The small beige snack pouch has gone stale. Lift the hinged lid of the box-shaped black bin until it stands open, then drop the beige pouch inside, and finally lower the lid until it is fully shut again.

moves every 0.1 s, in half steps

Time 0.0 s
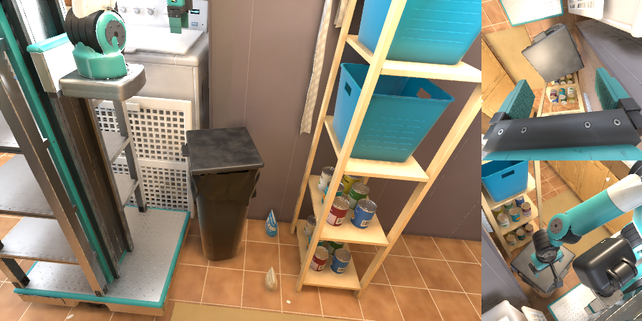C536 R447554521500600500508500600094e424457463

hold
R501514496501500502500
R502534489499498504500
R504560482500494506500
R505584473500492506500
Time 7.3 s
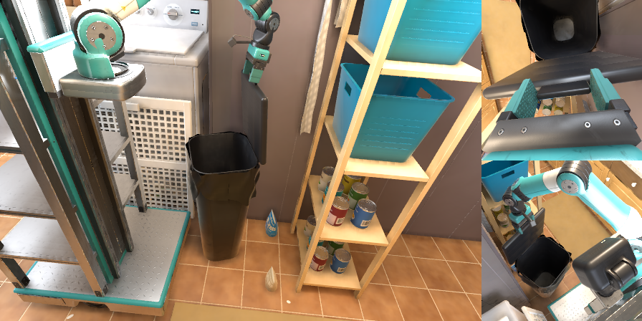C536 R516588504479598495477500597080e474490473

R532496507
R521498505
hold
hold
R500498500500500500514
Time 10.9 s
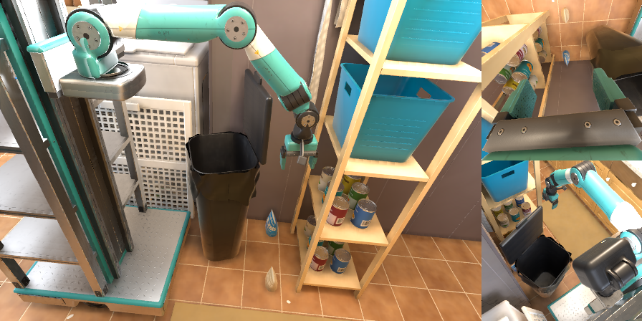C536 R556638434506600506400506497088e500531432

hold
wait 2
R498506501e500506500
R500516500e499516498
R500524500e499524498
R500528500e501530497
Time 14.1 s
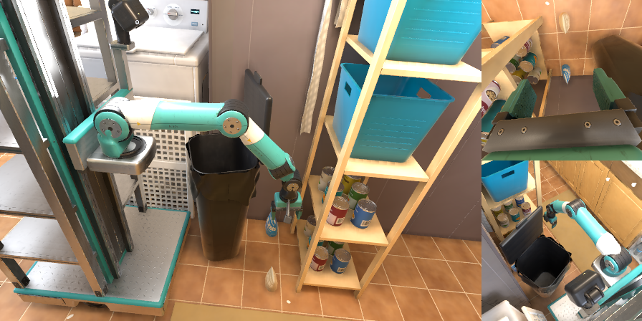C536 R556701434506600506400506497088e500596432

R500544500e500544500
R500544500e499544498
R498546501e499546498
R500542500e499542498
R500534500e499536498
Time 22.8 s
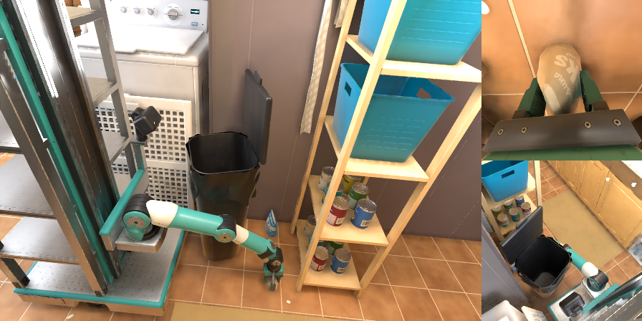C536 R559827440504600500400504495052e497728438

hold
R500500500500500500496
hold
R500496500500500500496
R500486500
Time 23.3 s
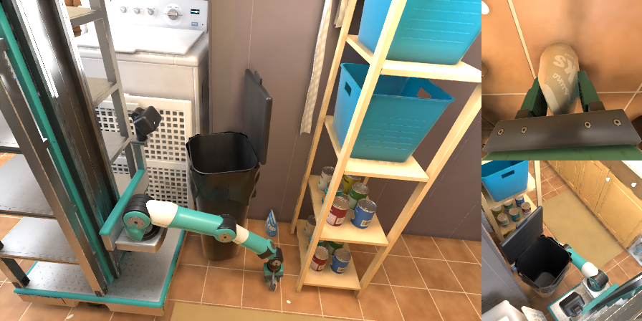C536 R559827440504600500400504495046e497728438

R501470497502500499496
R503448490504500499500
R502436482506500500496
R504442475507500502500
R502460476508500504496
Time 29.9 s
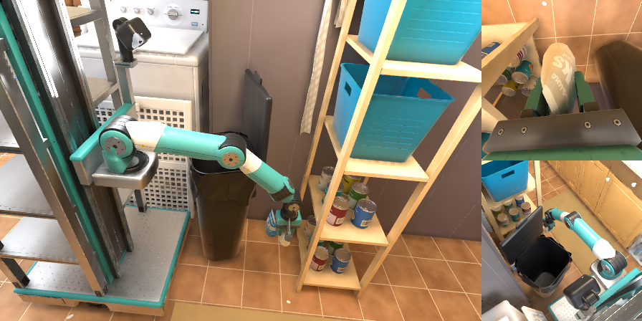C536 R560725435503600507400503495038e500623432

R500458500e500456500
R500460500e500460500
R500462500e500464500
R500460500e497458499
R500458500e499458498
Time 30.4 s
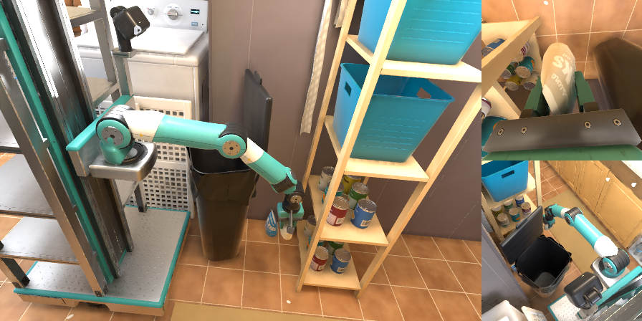C536 R560714435503600507400503495038e500613432

R500460500e499460498
R500460500e500460500
R500464500e499464498
R500464500e499464498
R500462500e499462498
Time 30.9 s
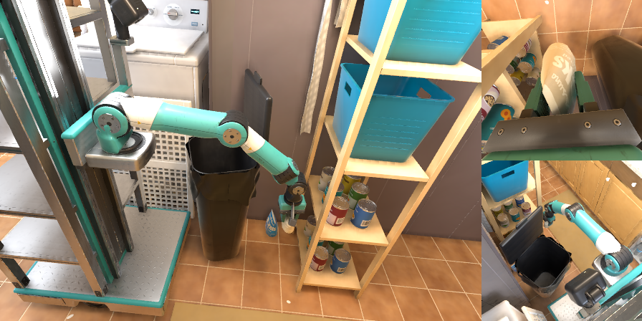C536 R560705435503600507400503495038e500602432

R500458500e500458500
R498464501e500462500
R500462500e498462501
R500460500e500460500
R500462500e499462498
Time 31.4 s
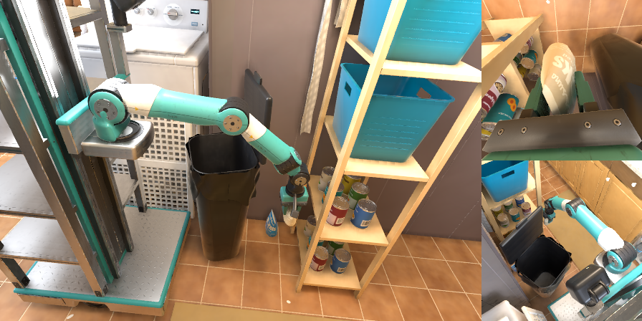C536 R560693435503600507400503495038e500591432

R500460500e500460500
R500458500e500458500
R500462500e499462498
R500460500e500460500
R500462500e500462500
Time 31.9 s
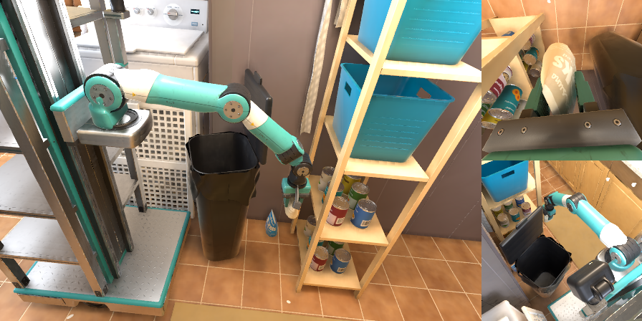C536 R560683435503600507400503495038e500581432

R500466500e499466498
R500468500e497466499
R500460500e499460498
R500456500e500456500
R500464500e498464501
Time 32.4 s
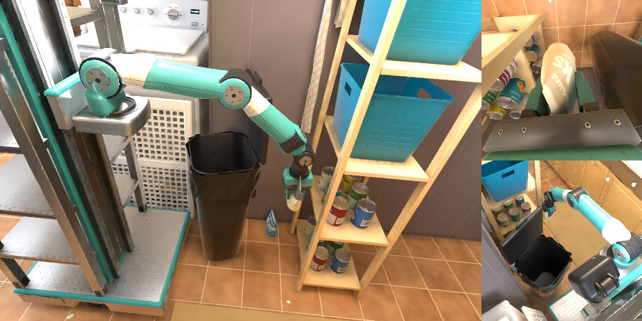C536 R560672435503600507400503495038e500571432

R500460500e498460501
R500454500e500454500
R500458500e500458500
R500462500e500462500
R500464500e499464498
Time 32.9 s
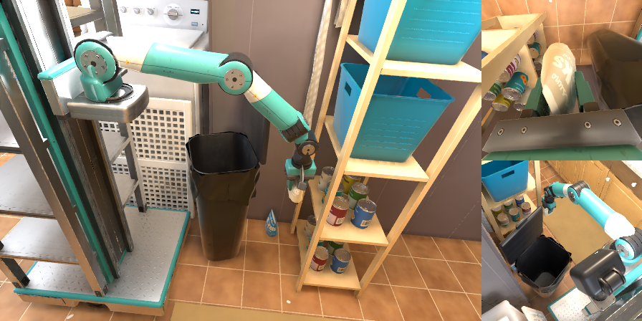C536 R560661435503600507400503495038e500560432

R500464500e499464498
R500462500e498462501
R500460500e498460501
R500460500e499460503
R500466500e498466501
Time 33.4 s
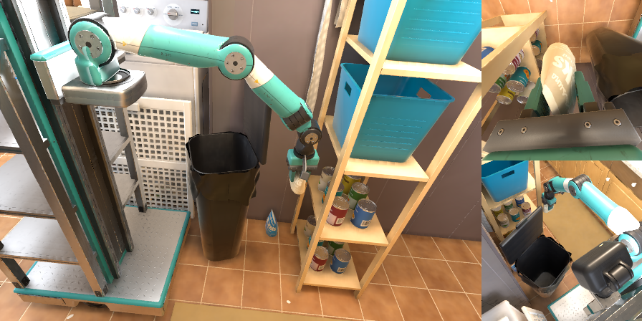C536 R560651435503600507400503495038e500549432

R500476500e498476501
R500482500
R500490500
R500494500
hold
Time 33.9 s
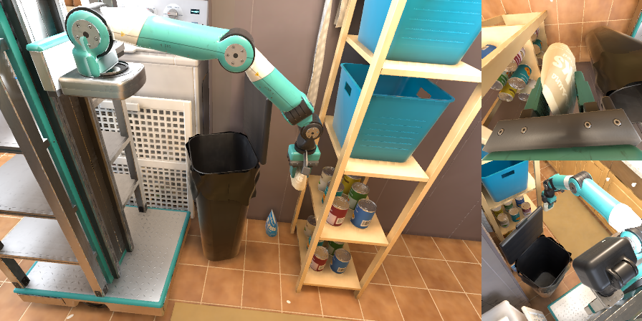C536 R560647435503600507400503495038e500546432

hold
hold
R479500507499504503500
R454502514500510506500
R426502518499518509500
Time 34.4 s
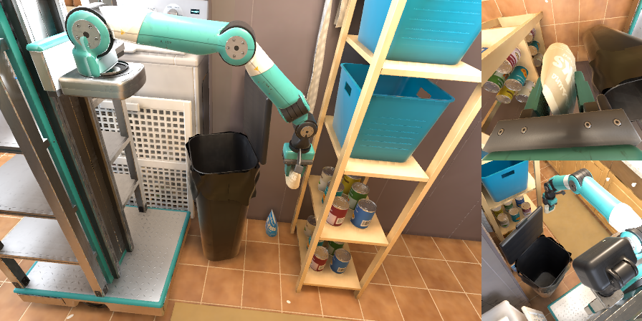C536 R554648437500600506400500501038e500542433

R407504519499526509500
R397500520496528506500
R396498518495528504500
R398490524497528503500
R403486531497528503500
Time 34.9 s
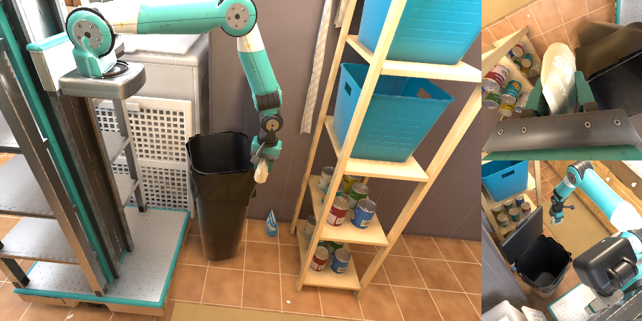C536 R526647442498600504404497527038e499526438

R407482542497526503500
R411482553497526503500
R421484565497526503500
R427490575499528503500
R442502581499528503500
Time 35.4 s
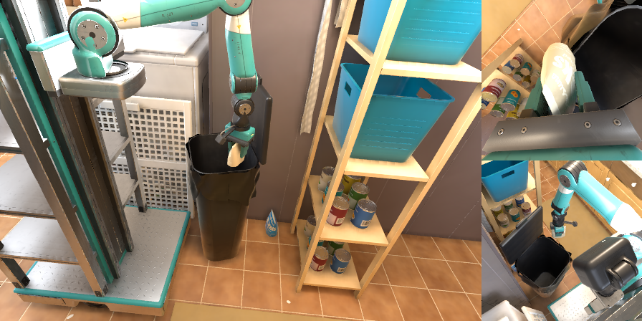C536 R504644459497600502414496551038e496516453

R451512588498528501500
R460522591498526501500
R466530593497526499500
R471536589497526497500
R469542586499524496500
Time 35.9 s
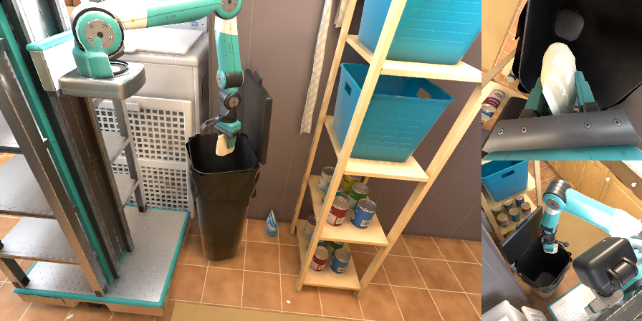C536 R494652484498600500430499571038e488523477

R472556580501522497500
R474566569501520497500
R477574549499514498500
R484574527499508498500
R493560511
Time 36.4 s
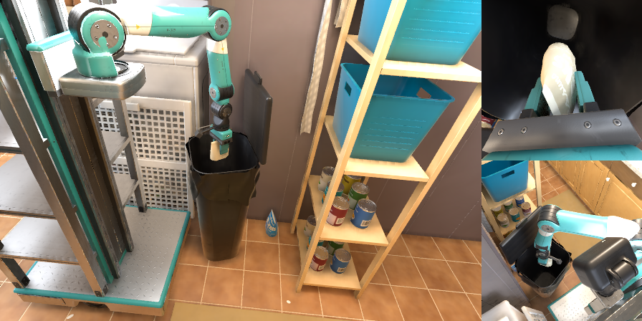C536 R488670497500600499440501580038e480541491

R499536503502500499540
R500518500502500499540
R499506498500500500540
R502498499500500500531
hold
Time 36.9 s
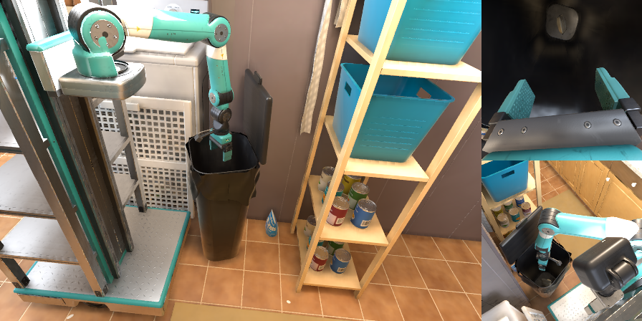C536 R488674497500600500440500580094e480546491

hold
R500500500
hold
hold
hold
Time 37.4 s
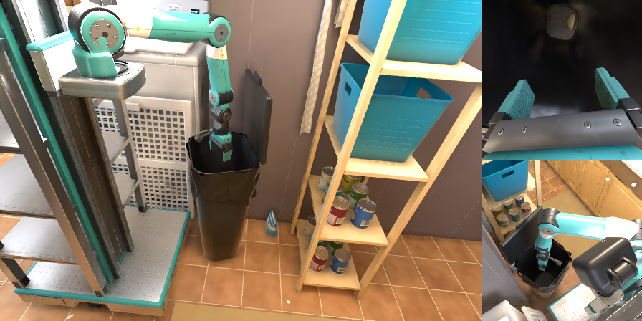C536 R488674497500600500440500580094e480546491

hold
R500476500
R501450502
R504422505499502503500
R506402504496506508500
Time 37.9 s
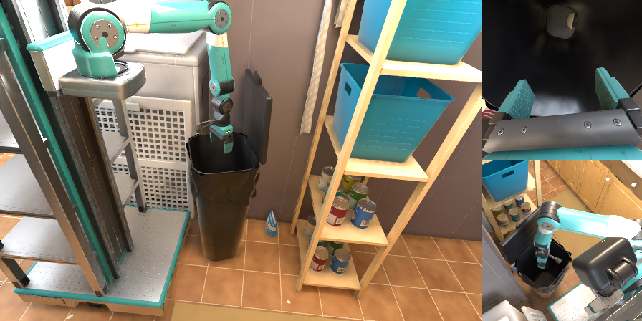C536 R488661498499600499441500580094e480536491

R506394506495510510500
R505392507493512511500
R505392507492512513500
R505390507492512513500
R505390507494512513500
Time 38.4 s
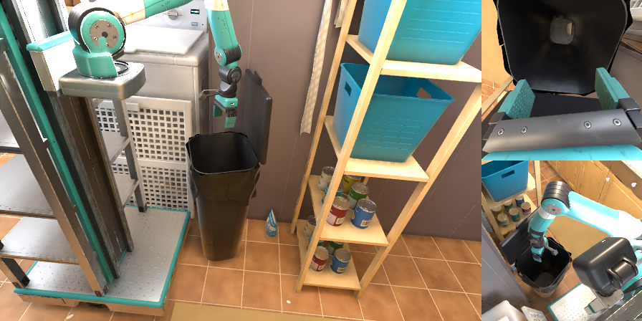C536 R490631500488599494450499587094e477510487

R504392505493512511500
R510394505493512511500
R513392508495512510500
R522392507495514510500
R532398506495516508500
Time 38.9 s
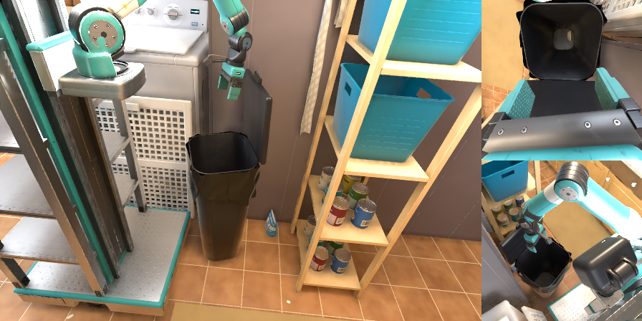C536 R493605501480598492460499591094e471490479

R546404509495514508500
R557410511496514508500
R571416513499514503500
R578422515500512500500
R581428513501510497500
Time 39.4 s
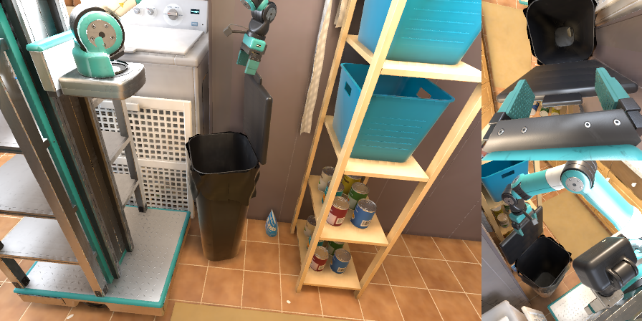C536 R511579505475597493472500596094e471485473

R580436509502508495500
R560466506501506496500
R537498502499504496500
hold
R504502501
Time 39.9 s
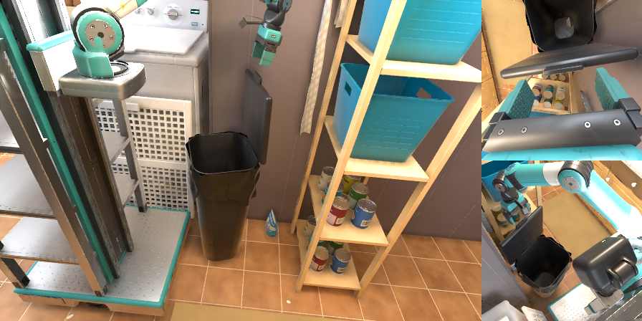C536 R522573506478597494476500597094e475489471

hold
hold
R493528498
R486556497
R483562495
R486552497502500499500
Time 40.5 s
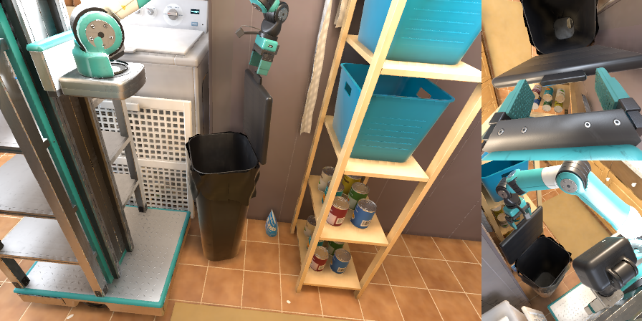C536 R520582505478597494476500597094e476491473

R490540497
R493528498
R497514499
hold
R500500500
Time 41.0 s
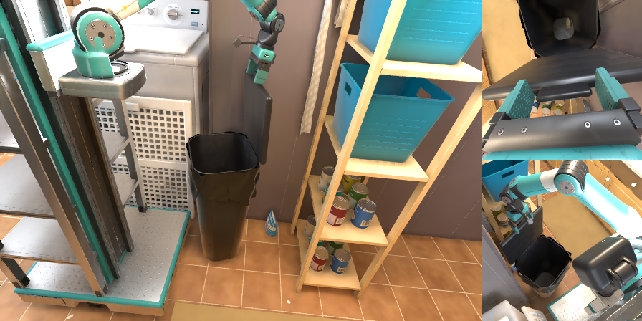C536 R519589505478597495476500597094e477493473

R500498500500500500497
hold
R500500500500500500497
hold
R500500500500500500497
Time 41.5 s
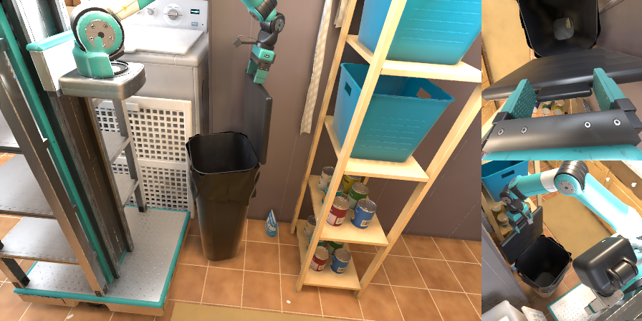C536 R519589505478597495476500597088e477493474

hold
R500500500500500500497
hold
R500500500500500500497
hold
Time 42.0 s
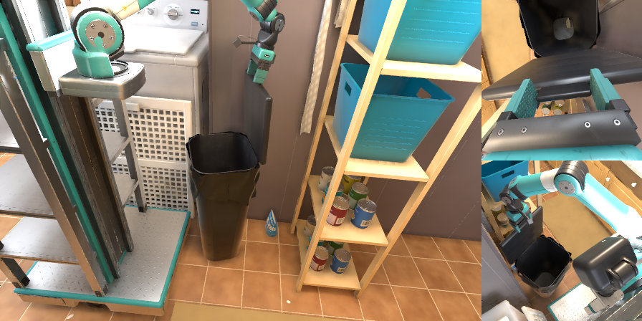C536 R519589505478597495476500597080e477493474

R500500500500500500497
hold
R496500499
R468502493499500498500
R438506486501500497500
R417514481501500497500
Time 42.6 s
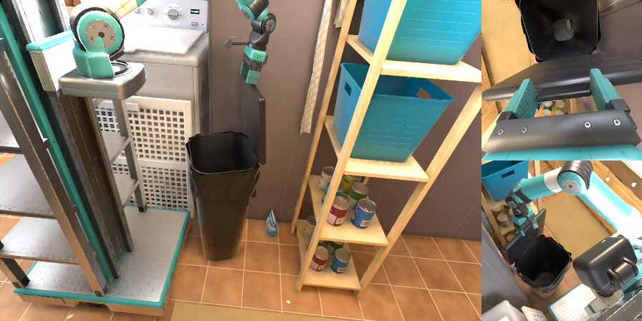C536 R512589503480598495476500597080e474489473

R412520481501500496500
R410526479501500496500
R410532479501500497500
R414538480501500497500
R417542481501500497500
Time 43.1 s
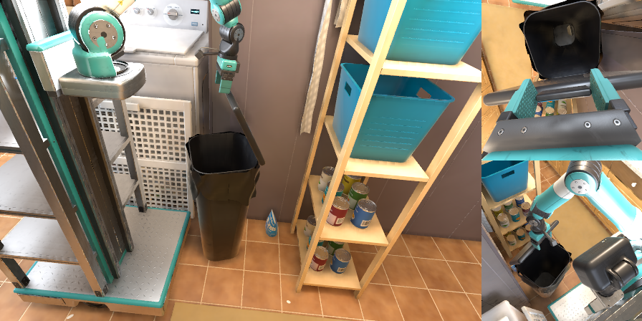C536 R488597497485599497477500597080e465481475

R421548482501500497500
R421554482501500497500
R426560482501500496500
R431562485501500496500
R435568485501500497500
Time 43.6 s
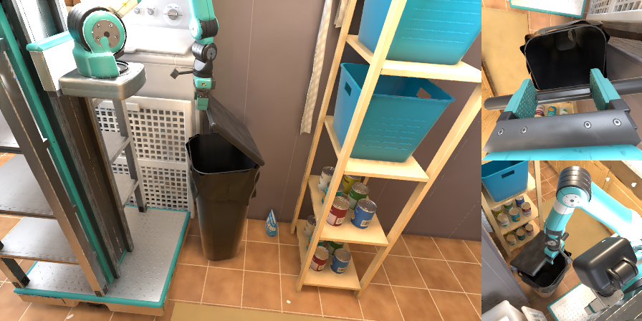C536 R468613493490599498477500597080e464486484

R440572486501500497500
R447576487501500496500
R449580489501500496500
R456582490501500497500
R462586490499500498500
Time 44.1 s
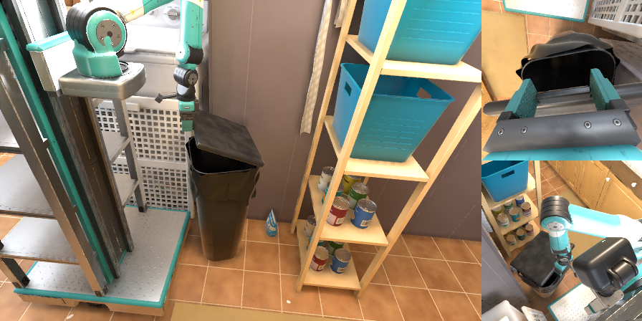C536 R453635489495600499477500597080e465508499

R468590493501500497500
R475590494501500496500
R482586496501500496500
R486576497501500497500
R493562498
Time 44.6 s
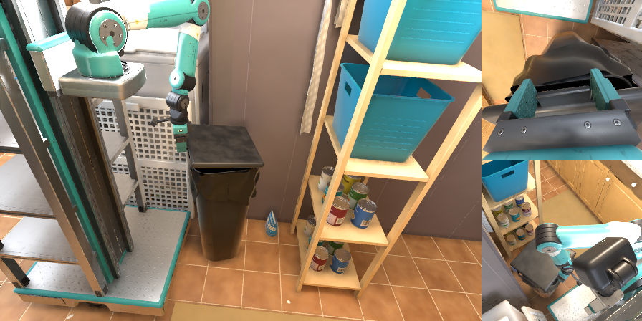C536 R447660488499600500477500597080e462534508

R496550499500500500500
R497536499499500498500
R497526499
R497514499
hold
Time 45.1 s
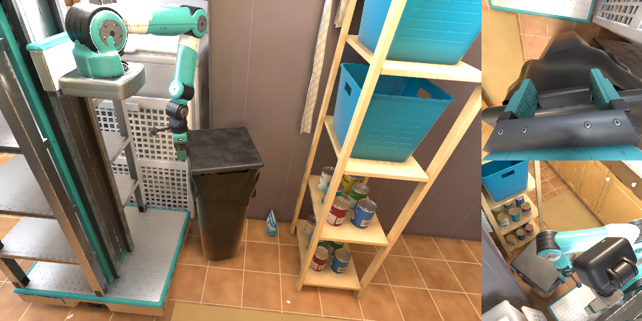C536 R447668487501600500477500597080e460544509

hold
R500498500501500502514
hold
hold
hold
R500498500
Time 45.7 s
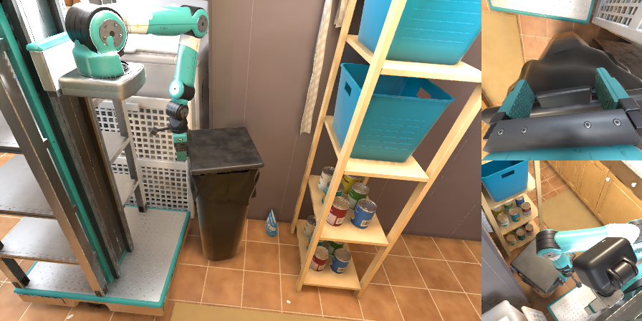C536 R446668487500600500477500597094e461544509

R500486500
R500470500
R501450502
R500436500
R500426500
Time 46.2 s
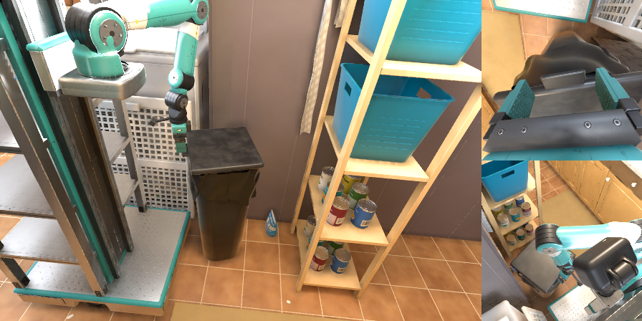C536 R446657487500600501477499597094e461534509

R500420500
R500414500
R500416500
R500430500
R500450500
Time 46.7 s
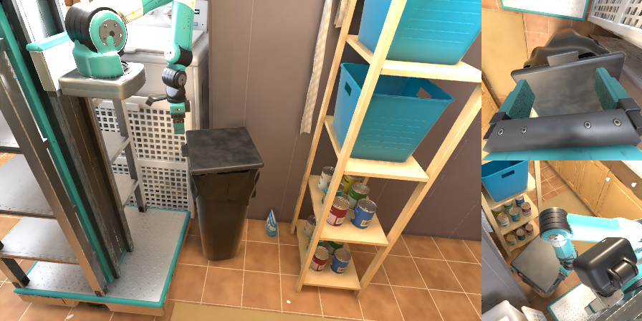C536 R446635487500600501477499597094e458511505

R500476500
R500494500
hold
hold
hold
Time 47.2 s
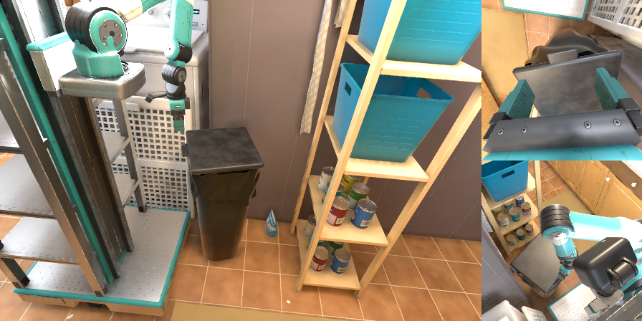C536 R446633487500600501477499597094e458507504

hold
hold
hold
hold
hold
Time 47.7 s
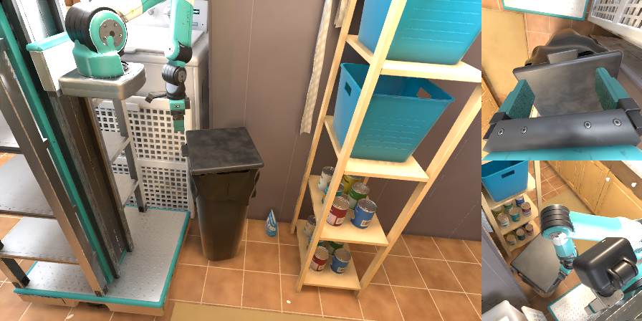C536 R446633487500600500477500597094e458507504

done
